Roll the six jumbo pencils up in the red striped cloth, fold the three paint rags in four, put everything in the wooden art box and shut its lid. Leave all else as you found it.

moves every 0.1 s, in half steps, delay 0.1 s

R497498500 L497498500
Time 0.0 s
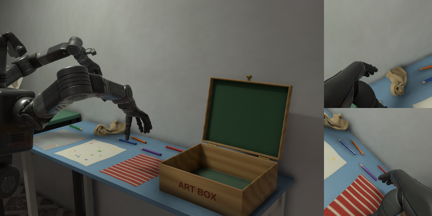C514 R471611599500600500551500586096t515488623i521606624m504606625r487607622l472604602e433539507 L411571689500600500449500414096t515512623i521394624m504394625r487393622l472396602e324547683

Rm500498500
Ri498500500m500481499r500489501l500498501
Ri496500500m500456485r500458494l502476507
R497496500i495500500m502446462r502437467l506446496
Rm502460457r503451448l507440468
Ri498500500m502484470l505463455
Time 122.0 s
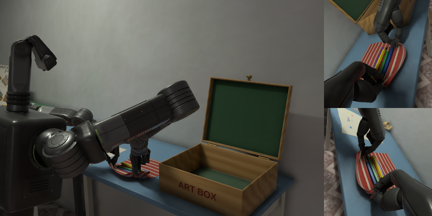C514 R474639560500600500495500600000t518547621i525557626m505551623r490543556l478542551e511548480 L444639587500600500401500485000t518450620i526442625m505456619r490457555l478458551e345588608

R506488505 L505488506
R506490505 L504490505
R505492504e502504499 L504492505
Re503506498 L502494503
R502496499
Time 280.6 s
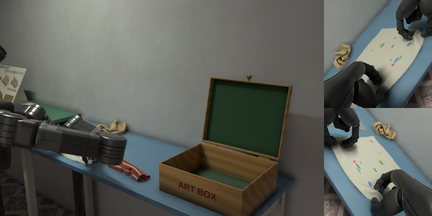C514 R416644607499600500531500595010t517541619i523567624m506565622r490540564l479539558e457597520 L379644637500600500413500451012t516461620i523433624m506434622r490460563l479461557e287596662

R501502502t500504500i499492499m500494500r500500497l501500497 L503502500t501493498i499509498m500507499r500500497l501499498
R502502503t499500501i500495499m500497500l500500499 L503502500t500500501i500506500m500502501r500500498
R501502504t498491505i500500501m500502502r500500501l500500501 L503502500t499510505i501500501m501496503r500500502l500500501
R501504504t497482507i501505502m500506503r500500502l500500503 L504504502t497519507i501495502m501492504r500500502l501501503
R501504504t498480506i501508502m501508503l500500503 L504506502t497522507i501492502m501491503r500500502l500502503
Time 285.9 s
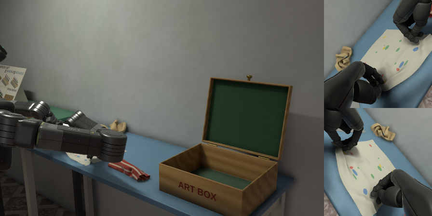C514 R417641611499600499532501595000t516564616i525548624m505539620r490543556l478542551e457596523 L383641639499600500413499451000t517451620i525442624m505447622r490457556l478459551e291595662

R499498498t500496502i497493497m500504501 L499498498
Rt500501500i497489495m499501500r500501498l500501499
Rt499498502i498491495m499503500r500501498l500501498
Rt499493505i498496497m499505502r500501498
Rt499491505i499500498
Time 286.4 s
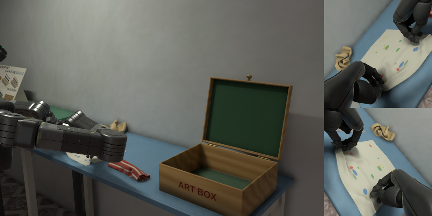C514 R417641611499600499532501595000t515563617i525545622m504541619r490543556l478542551e457596523 L383641639499600499413499451000t517451620i525442624m505447622r490457556l478459551e291595662

R499496498t499486506i500503500m500507503r500498502l501499502
R499492498t498479507i501508501m500511503r500497508l501499503
R499488498t498471508i502514502m500518504r500498509l500499506
R500488497500502500500t497477507i502509502m500512504r500499507l500499504
R501490494500506500500t496472507i502513502m500516505r500499503
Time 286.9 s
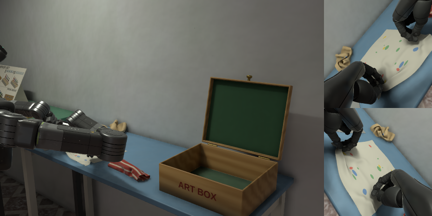C514 R417640610499600499532501595000t516557619i525551621m504548620r490540564l479540555e457595523 L383641639499600499413499451000t517451620i525442624m505447622r490457556l478459551e291595662

R500494490500510500500t496475507i503509503m499512505r500500502l500500502
R500496487500512500500t496470506i503515503m499517505r500500501l500500502
R501498489500514500500t495473507i503510503m500512505
R501498489500514500500t496477503i502510501m501512502
R501498489500514500500t499494501i499502501m501502501l500499501
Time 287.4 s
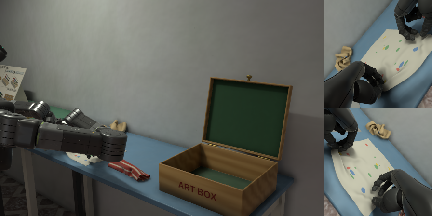C514 R418639609499600499539501592014t513534625i528563624m504562624r490540566l478540558e457596523 L383641639499600499413499451000t517451620i525442624m505447622r490457556l478459551e291595662

R500498487500512500500t501493500i499506501m501507501
R501498489500512500500t502498499i498502500m501502500
R500500490499512498500t502494499i498506500m501507500l501500501
R499502493499512498500t501493499i498507500m501507500
R498506494t501494500
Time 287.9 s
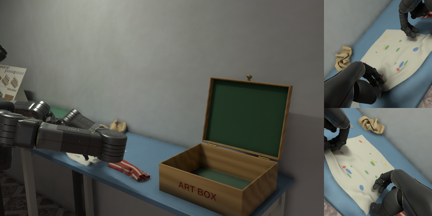C514 R419639606499600499550501586033t513523625i526571625m506571625r490540566l479539560e456597524 L383641639499600499413499451000t517451620i525442624m505447622r490457556l478459551e291595662

R499508496
R499510496i499501500
R500512497
R499510498t501500499
R500508500
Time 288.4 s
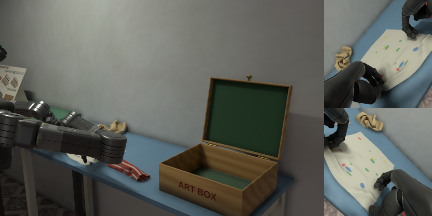C514 R419641605499600499552501585043t514518625i524576625m506575625r490540566l479539560e456598523 L383641639499600499413499451000t517451620i525442624m505447622r490457556l478459551e291595662

Rt501500500
R499504498
hold
hold
hold
